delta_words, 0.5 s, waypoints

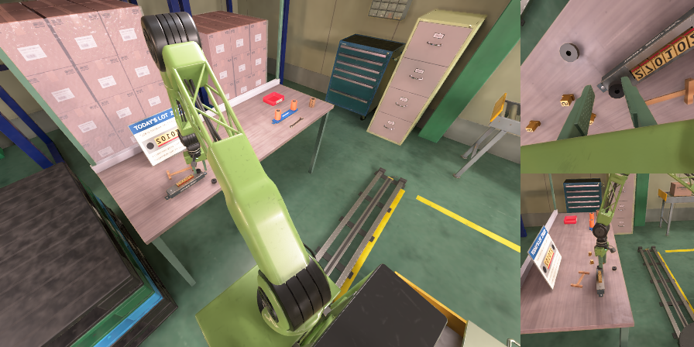R -334 822 786, 0 100 0, -93 0 -38, 46. Base. Camera 886, 0 73 68, 100 0 0

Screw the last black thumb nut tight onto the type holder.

R right 71 down 20 near 35 ccw 19 B500500500
